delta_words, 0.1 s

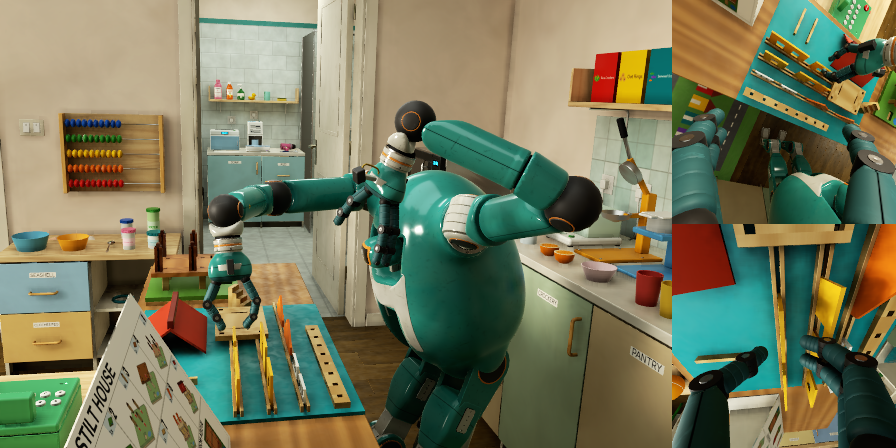R -199 476 1195, 11 96 -25, 98 -6 21, 35, tips 0 -27 145, 12 25 146, -12 25 147. L 53 262 1093, -37 92 10, -52 -29 80, 126, tips 0 75 145, 12 -73 147, -12 -73 147. Base. Camera 578, 1 21 98, 100 -3 0

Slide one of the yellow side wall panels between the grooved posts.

R down 4 away 1 tipaway 0 close 2t500502500i500498500m500498500 L right 0t500500500i500499500m500499500 B500500500
